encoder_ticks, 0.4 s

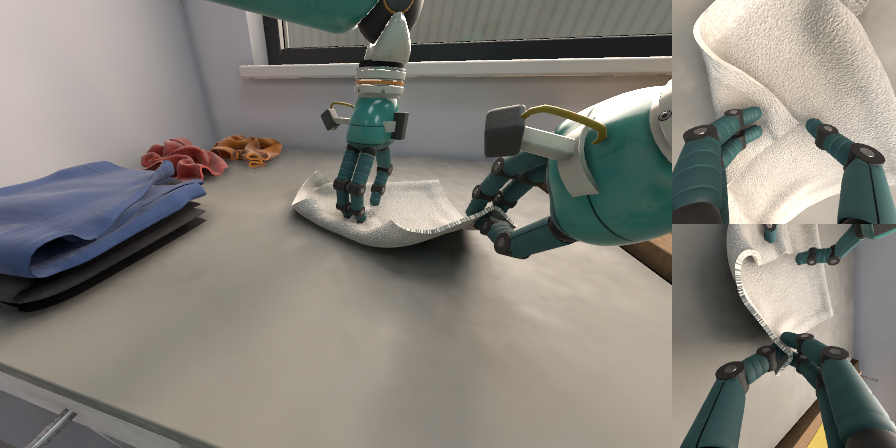R joints 120 51 -119 144 20 -76 140, 433 -85 860, 70 19 -69, 71 -7 70, 0, tips 0 -6 146, 12 4 147, -12 4 148. L joints 102 40 -81 87 -91 82 47, 509 56 821, -4 3 -100, 93 -37 -5, 49, tips 0 33 145, 12 -32 146, -12 -32 146. Torso joints 424. Base. Head 14 32. Camera 188 22 979, 83 21 -52, 25 -97 0
3408,2633,690,3681,2278,1184,3636,0,0,-6,146,12,4,147,-12,4,148,3207,2508,1121,3041,1017,2982,2584,49,0,33,145,12,-32,146,-12,-32,146,424,0,0,2048,2211,2407

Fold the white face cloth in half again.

3408,2633,690,3681,2279,1183,3636,0,0,26,123,12,-21,132,-12,-25,131,3207,2513,1122,3050,1016,2982,2589,40,0,28,145,12,-27,146,-12,-27,146,423,0,0,2048,2212,2406
